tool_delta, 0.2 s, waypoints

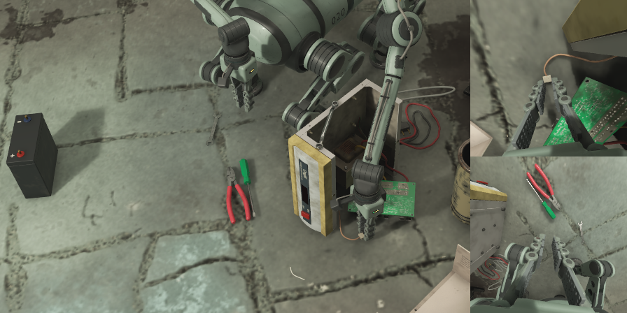R -133 1415 1400, 0 100 0, -76 0 65, 17. L 160 1648 1127, 0 100 0, -41 0 91, 15. Camera 1668, -8 76 65, 99 11 0

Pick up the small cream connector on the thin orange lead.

R497475488505500505500 L500500473500500500485
